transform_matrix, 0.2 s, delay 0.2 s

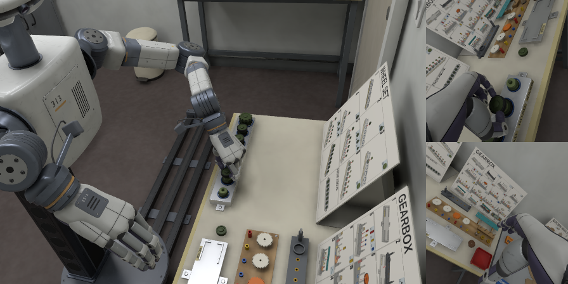R 460 -362 336, 0 0 -100, 100 0 0, 96, tips 15 -12 123, 21 106 124, 4 106 125, -13 107 122, -28 104 102. L 513 78 51, 0 0 -100, -76 65 0, 18, tips 17 -23 107, 17 -68 108, 7 -45 63, -10 -43 56, -22 -41 51. Base. Camera 747 -654 872, -26 70 -67, 96 26 -9
right matrix: 0.000 1.000 0.000 0.460 1.000 0.000 0.000 -0.362 0.000 0.000 -1.000 0.336; gripper: 0.096; thumb: 0.015 -0.012 0.123; index: 0.021 0.106 0.124; middle: 0.004 0.106 0.125; ring: -0.013 0.107 0.122; little: -0.028 0.104 0.102
left matrix: -0.646 -0.763 -0.001 0.513 -0.763 0.646 0.004 0.078 -0.002 0.003 -1.000 0.051; gripper: 0.018; thumb: 0.017 -0.023 0.107; index: 0.017 -0.068 0.108; middle: 0.007 -0.045 0.063; ring: -0.010 -0.043 0.056; little: -0.022 -0.041 0.051
base: 0.000 0.000 0.000

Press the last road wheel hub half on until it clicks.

right matrix: 0.000 1.000 0.000 0.460 1.000 0.000 0.001 -0.362 0.001 0.000 -1.000 0.336
left matrix: -0.646 -0.763 -0.001 0.513 -0.763 0.646 0.004 0.078 -0.002 0.003 -1.000 0.044; gripper: 0.003; thumb: 0.017 -0.032 0.103; index: 0.018 -0.058 0.104; little: -0.021 -0.041 0.051
